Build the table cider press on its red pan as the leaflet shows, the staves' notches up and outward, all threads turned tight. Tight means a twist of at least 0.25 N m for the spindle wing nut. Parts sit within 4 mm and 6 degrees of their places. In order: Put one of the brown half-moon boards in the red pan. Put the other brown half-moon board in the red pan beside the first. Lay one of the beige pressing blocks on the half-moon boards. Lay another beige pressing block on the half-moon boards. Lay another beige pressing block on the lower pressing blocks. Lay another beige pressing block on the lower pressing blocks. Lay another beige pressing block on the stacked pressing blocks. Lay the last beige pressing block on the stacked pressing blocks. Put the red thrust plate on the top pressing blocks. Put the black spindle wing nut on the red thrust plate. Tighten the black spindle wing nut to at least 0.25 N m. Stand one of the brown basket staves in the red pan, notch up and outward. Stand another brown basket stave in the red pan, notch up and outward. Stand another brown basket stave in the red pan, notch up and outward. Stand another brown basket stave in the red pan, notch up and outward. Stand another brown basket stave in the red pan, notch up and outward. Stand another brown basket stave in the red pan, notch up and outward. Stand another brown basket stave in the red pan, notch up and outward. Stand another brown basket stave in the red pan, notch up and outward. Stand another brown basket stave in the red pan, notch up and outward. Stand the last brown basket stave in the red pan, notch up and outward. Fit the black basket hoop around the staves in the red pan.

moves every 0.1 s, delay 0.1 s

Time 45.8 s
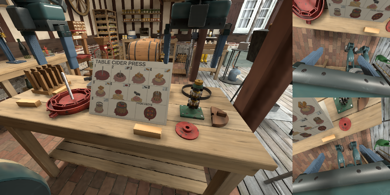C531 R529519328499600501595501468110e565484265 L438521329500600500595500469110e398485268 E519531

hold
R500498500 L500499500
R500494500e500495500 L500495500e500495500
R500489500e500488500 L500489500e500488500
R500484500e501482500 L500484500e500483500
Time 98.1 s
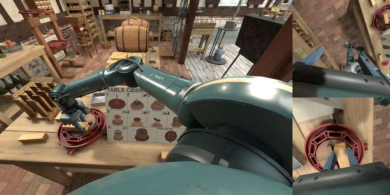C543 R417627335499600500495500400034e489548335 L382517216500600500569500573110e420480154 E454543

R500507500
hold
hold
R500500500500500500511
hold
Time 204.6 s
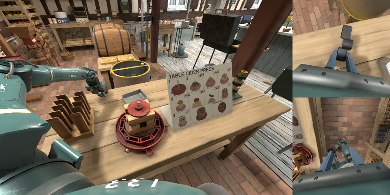C540 R587541259500600500556500417052e626511199 L422620404500594533599503490027e402538319 E529540

L505447492500501503500
L507449488500501504500
L509450484499502505500
L511452480499502506500
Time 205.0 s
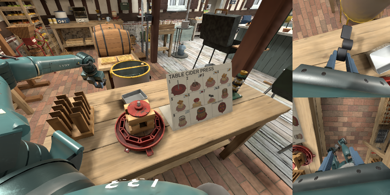C540 R587541259500600500556500417052e626511199 L425599399495595532599509488027e396534314 E529540

L514453477499502506500
L515455475499502507500
L516460473499502508500
L516466473499502508500
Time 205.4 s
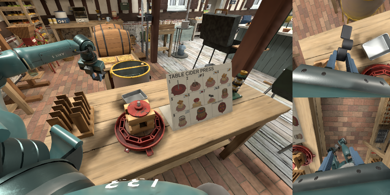C540 R587541259500600500556500417052e626511200 L431580388486594531597519485027e394532311 E529540

L513477479500502507500
L508487486500501506500
L504495493500501504500
hold
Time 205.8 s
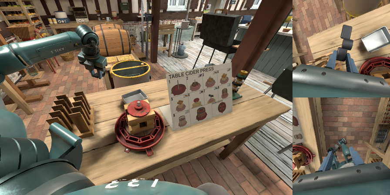C540 R587541259500600500556500417052e626511200 L435574382478593530595528483027e394531311 E529540

hold
hold
B501500503
B502498511
B504496524
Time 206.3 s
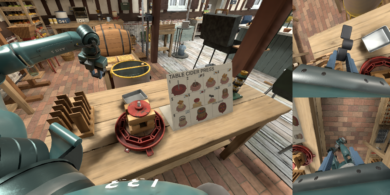C540 R587541259500600500556500417052e626511200 L435574382478593531595528483027e394531311 E529540

B506495537
B509494548
B511492558
B512491566
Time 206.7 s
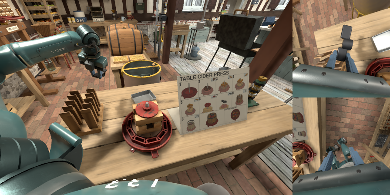C540 R587541259500600500556500417052e626511199 L435574382478593531595528483027e394531311 E529540

B513491572
B513490575
B514490577
B514490577
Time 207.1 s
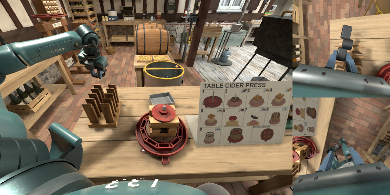C540 R587541259500600500556500417052e626511200 L435574382478593531595528483027e394531311 E529540

B513491574
B512491568
B511492561
B509493552
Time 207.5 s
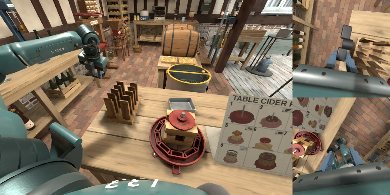C540 R587541259500600500556500417052e626511200 L435574382478593531595528483027e394531311 E529540

B507494542
B505496530
B503498517
hold
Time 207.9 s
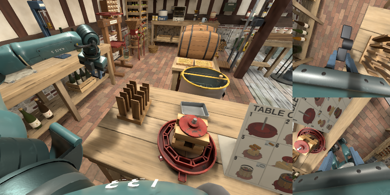C540 R587541259500600500556500417052e626511200 L435574382478593531595528483027e394531311 E529540

hold
hold
hold
hold
L505493492500501503500
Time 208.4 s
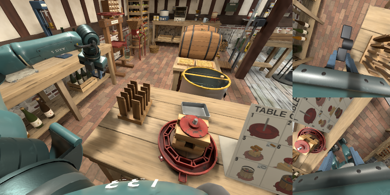C540 R587541259500600500556500417052e626511200 L435574382478593531595528483027e394531311 E529540

L510488482500502506500
L517489470500503510500
L522494462500503513500
L525498457500503515500
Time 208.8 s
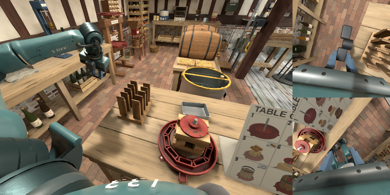C540 R587541259500600500556500417052e626511200 L440570372469590531590538480027e396529313 E529540

L526502456500503516500
L526505456500504516500e525485519
L526507457500504515500e532480521
L526509457501504515500e541472522
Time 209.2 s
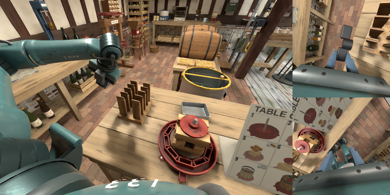C540 R587541259500600500556500417052e626511200 L451571354451580534578558476027e407523321 E529540

L526511457502504515500e554465522
L526513457502503515500e567462520
L525516458502503514500e579465515
L524520460502503514500e587477510
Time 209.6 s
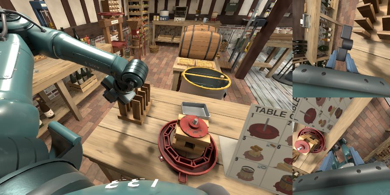C540 R587541259500600500556500417052e626511200 L462577336437567539562574474027e434508329 E529540

L523524462502503513500e592490504
L520530466503502512500e587510501
L517536470503502510500e574529501
L513543479502502507500e555541502
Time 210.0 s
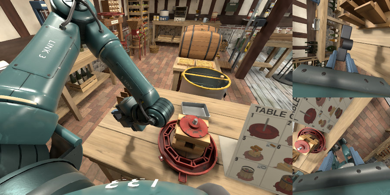C540 R587541259500600500556500417052e625511200 L472588321428552545546585474027e470512331 E529540

L507547488501501504500e537543502
L503549494e525541501
L501547498e517537500
L500535500
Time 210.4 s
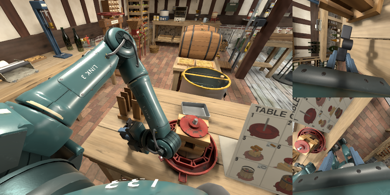C540 R587541259500600500556500417052e626511200 L475608317426548546541588475027e483530331 E529540

L500524500
L501512500
hold
hold
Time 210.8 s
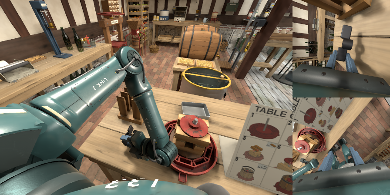C540 R587541259500600500556500417052e626511200 L475617317426548547541588475027e484535331 E529540

hold
hold
L500506499
L500512499
L500512500
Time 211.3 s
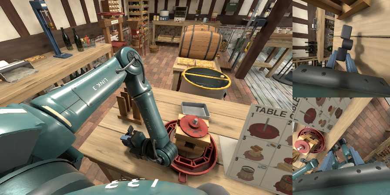C540 R587541259500600500556500417052e626511200 L474619317426548546541588474027e485537331 E529540

L500509500
L500507500
L500506500
hold
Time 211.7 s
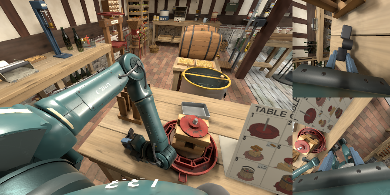C540 R587541259500600500556500417052e626511200 L474623317426548547541588474027e486540330 E529540

hold
hold
L500502500499500500510
hold
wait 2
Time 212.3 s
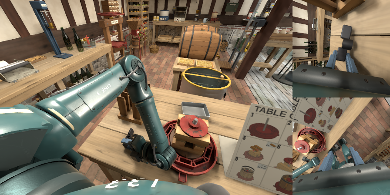C540 R587541259500600500556500417052e626511200 L474623317426547547540588475027e486540330 E529540

hold
L500500500
L502499498
L506499496
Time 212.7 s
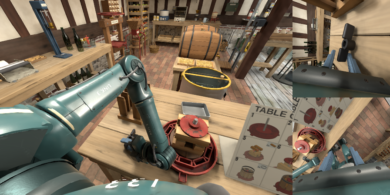C540 R587541259500600500556500417052e626511200 L475624317426548547541588475037e486540330 E529540

L510500494
L511500493
L511496493
L511490493
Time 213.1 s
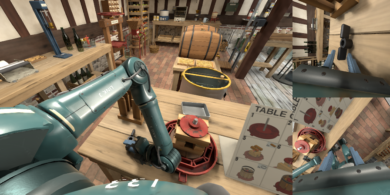C540 R587541259500600500556500417052e626511200 L479623314426548547541588475037e489541329 E529540

L509486494
L506484497
L502487499
L501493500
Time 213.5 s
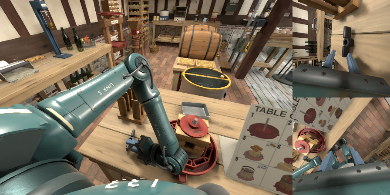C540 R587541259500600500556500417052e626511200 L482617312426548547541588475037e490537328 E529540

L500498500
hold
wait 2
L500497500497498494513
L500493501493495488500
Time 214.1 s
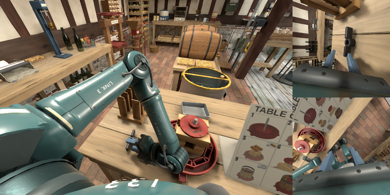C540 R587541259500600500556500417052e626511200 L482616312426549546542587474037e488536329 E529540

L499492505489493482500
L498494509488492477500
L498496511487491474500
L498497511488491473500e413492510
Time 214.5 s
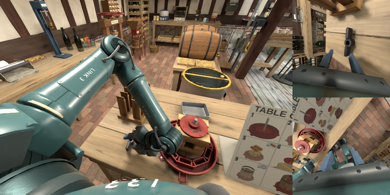C540 R587541259500600500556500417052e626511200 L481614315440575529567566468050e464525336 E529540

L498499512489491472500e409502501
L498500513490490472500e411505491
L500502512491491473500e418514483
L501503509492492475500e428522477
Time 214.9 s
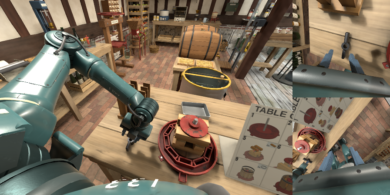C540 R587541259500600500556500417052e626511199 L481613320474596509592527471050e427528333 E529540

L501504506494493481500e448518479
L501502504497495487500e470508485
L501501501499498493500
hold
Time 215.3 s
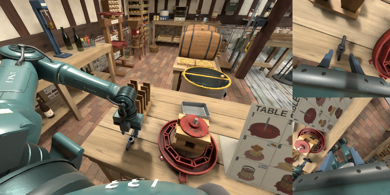C540 R587541259500600500556500417052e626511200 L481614322499600500598501478050e411533326 E529540

hold
hold
hold
L499509500500501500500
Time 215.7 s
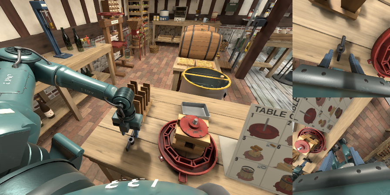C540 R587541259500600500556500417052e626512200 L481615322500600500597500478050e411533326 E529540

L499519499500502500500
L499527499
L499529500
Re500500499 L499525500e504516503
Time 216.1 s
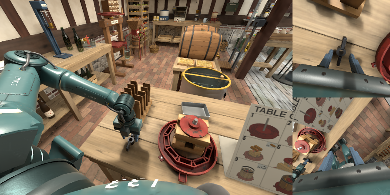C540 R587541259500600500556500417052e626512200 L481625321500600500597500476050e414537328 E529540

L500517500e503513501
L500509500e501508500
hold
hold
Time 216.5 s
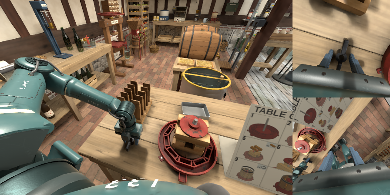C540 R587541259500600500556500417052e626511199 L481630321500600500597500476050e414541328 E529540

L500500501500500500460
L500500500500500500460
L500500500500500500460
hold
hold
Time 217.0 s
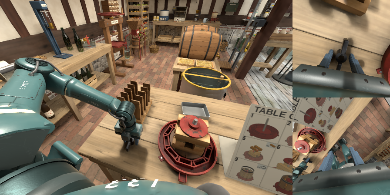C540 R587541259500600500556500417052e626511199 L481630321500600500597500476042e414541328 E529540

L500500500500500500460
L500500500500500500467
hold
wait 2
L500487500500499500500
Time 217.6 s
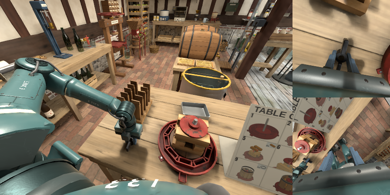C540 R587541259500600500556500417052e626511199 L481630321500600500597500476031e414541328 E529540

L501473500500498500500
L506460500500495500500
L512451499500491500500
L519449498500489500500
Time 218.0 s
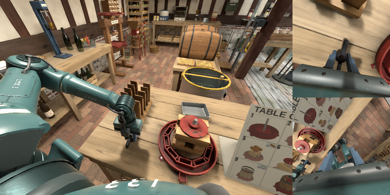C540 R587541259500600500556500417052e626511199 L483618321500600500598500481031e412536327 E529540

L526451498500488500500e521477509
L532455498500487500500e530476512
L536458498500487500500e534477512
L540462497500486500500e539478511
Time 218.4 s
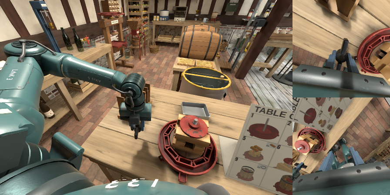C540 R587541259500600500556500417052e626511199 L494597321500600501600500500031e423526331 E529540

L543466497500485500500e543478509
L546469497499485500500e545480507
L547472497499485500500e547482504
L549475497500484500500e548484501
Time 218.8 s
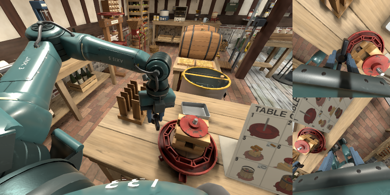C540 R587541259500600500556500417052e626511199 L513583320499600500598501522031e443518334 E529540

L550478497500483499500e548485497
L551481497500483499500
L549485497501482499500
L542491497501482500500
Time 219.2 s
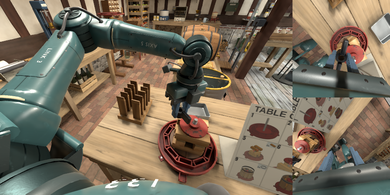C540 R587541259500600500556500417052e626511199 L535574318499600500589501546031e464512332 E529540

L533497498500483500500
L520504500500488499500
L508508501500493499500
hold
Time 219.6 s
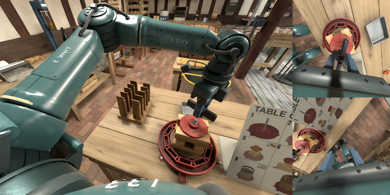C540 R587541259500600500556500417052e625511199 L547574318500600500577500564031e473512330 E529540

L500501500500499500500
hold
hold
hold
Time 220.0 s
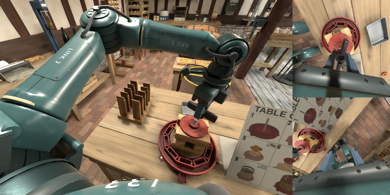C540 R587541259500600500556500417052e625511199 L547575318500600500576500565031e473513330 E529540

L497506500
L495512500
L496514500
L499511500
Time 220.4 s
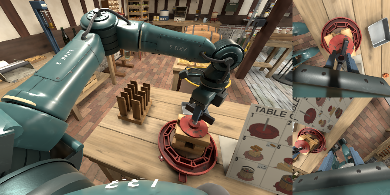C540 R587541259500600500556500417052e626511199 L546579318500600500576500565031e472514331 E529540

L500508500
L500507500
hold
hold
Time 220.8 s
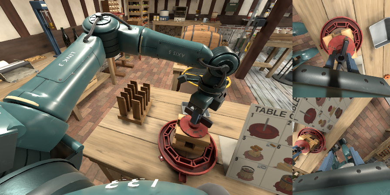C540 R587541259500600500556500417052e626511200 L546582318500600500576500565031e473516332 E529540

hold
L499501500500523500500
L499501499500546500500e499505502
L499501499500556499500
L499501499500557499500
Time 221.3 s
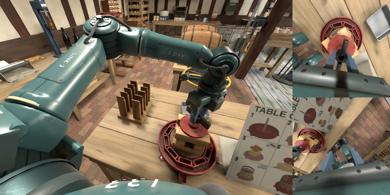C540 R587541259500600500556500417052e625511199 L546582318500600500596500528031e472518332 E529540

L499501500500557499500
L499501500500557499500e498507502
L499501500500557499500
L498501500500553499510
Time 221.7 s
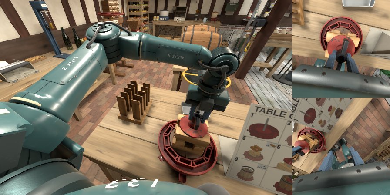C540 R587541259500600500556500417052e625511200 L546582318499600500585501447031e472521333 E529540

L498501500500534499509
hold
hold
L501500500499500499540
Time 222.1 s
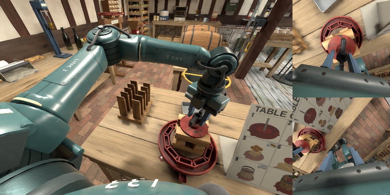C540 R587541259500600500556500417052e626511199 L545582318500600500557500417040e472522334 E529540

L499497500500499500540
L497494501500497500540
L495495501500497500540
L492499500500499500532
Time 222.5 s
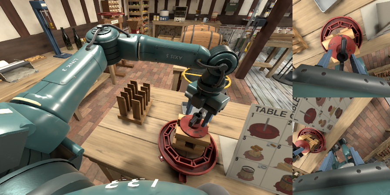C540 R587541259500600500556500417052e625511200 L544580318500600500558500419066e470522334 E529540

L488500500
L485500500
L481500502
L477500505500499500500e478497503
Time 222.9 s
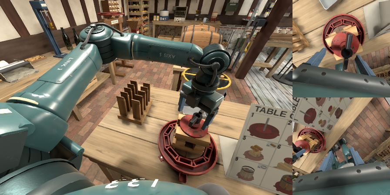C540 R587541259500600500556500417052e625511199 L539580318500600500559500419094e464522335 E529540

L474500511500494500500e473498503
L473500516500489500500e471499502
L479501522500486501500
L488501526500485501500
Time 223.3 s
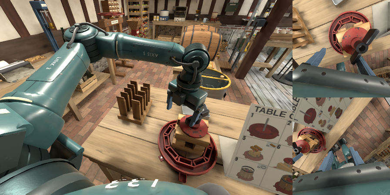C540 R587541259500600500556500417052e626511200 L528581323500600500567500426094e453521336 E529540

L501501526500485500500
L512501523500486500500
L521501514500486500500
L526501505500486500500
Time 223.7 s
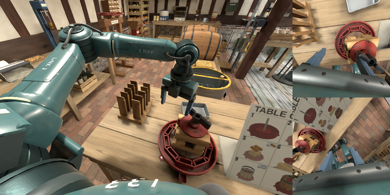C540 R587541259500600500556500417052e626511199 L530581333500600500582500442094e456522336 E529540

L528501492500486500500
L526501482500485500500
L520500472500486500500
L512500465500486500500e515492495
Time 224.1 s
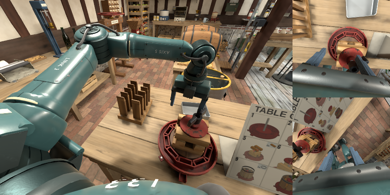C540 R587541259500600500556500417052e626511199 L541581329500600500592500461094e467522335 E529540

L500500462500486500500e506489496
L489501463500486500500
L480501469499486500500
L473500477499486500500
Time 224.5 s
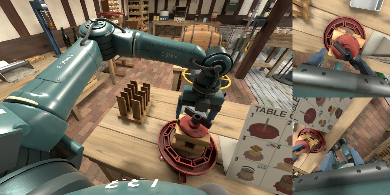C540 R587541259500600500556500417052e625511199 L540582314500600501598500481094e467518334 E529540

L469500488499485500500
L468501498500485500500
L473501509500486500500
L480501517500486500500
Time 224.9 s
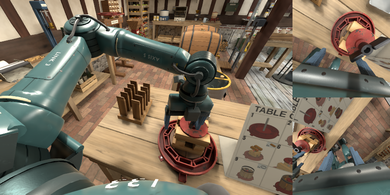C540 R587541259500600500556500417052e626511199 L527582310500600500600500503094e455517335 E529540

L491501524499486500500
L502501526499486501500
L514501523500486501500
L523501516500486500500
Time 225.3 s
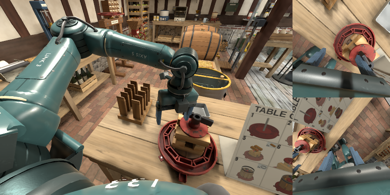C540 R587541259500600500556500417052e626511199 L525582319500600499597500524094e453518335 E529540

L530501507500485500500e528495497
L534500497500485500500e534495495
L534500485501486500500
L529501476501486500500
